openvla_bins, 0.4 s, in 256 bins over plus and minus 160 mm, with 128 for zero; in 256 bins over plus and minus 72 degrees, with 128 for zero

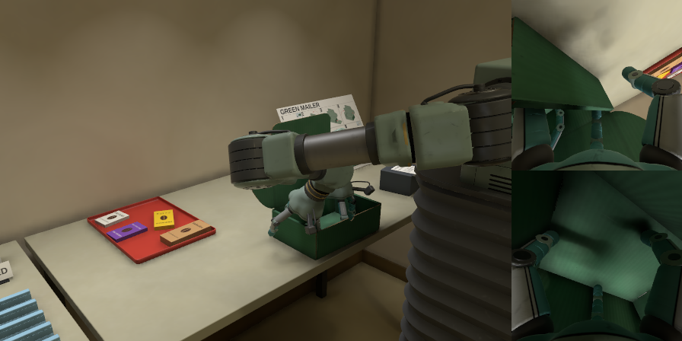R 231 153 1267, 4 94 34, -78 24 -57, 128, tips 0 -68 147, 64 40 145, -63 39 145. L 84 152 1157, -39 66 64, -80 10 -59, 85, tips 0 50 147, 34 -39 145, -43 -25 146. Base. Camera 1367, -3 -94 -33

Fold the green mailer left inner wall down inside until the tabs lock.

128 128 128 128 128 128 203 128 128 128 128 128 128 128 128 128 127 122 125 128 128 128 162 128 128 128 134 135 125 128 128 128 128 128 128
